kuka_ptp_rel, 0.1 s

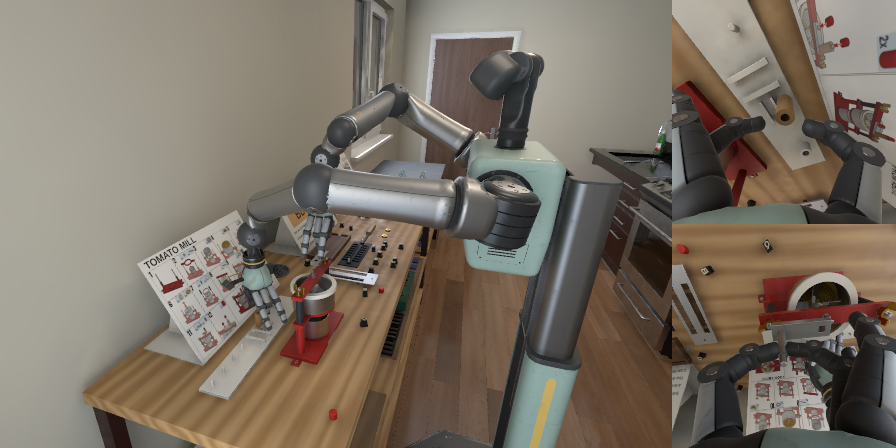R joints 123 1 -111 92 -64 31 93, 495 73 255, 1 7 -100, 0 100 7, 4, tips 0 -13 129, 23 77 145, 0 8 131, -23 78 145. L joints 99 15 -127 63 -62 22 -69, 658 174 64, 0 0 -100, 86 -50 0, 38, tips 0 28 129, 23 -100 131, 0 -27 131, -23 -102 129. Torso joints 811. Base. Camera 156 950 676, 30 -88 -36, -95 -33 1

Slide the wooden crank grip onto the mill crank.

R: PTP_REL {A1 -0.02, A2 -0.51, A3 0.09, A4 -0.32, A5 -0.07, A6 -0.19, A7 0.24}
R: GRIP(0.0)
L: GRIP(38.1)
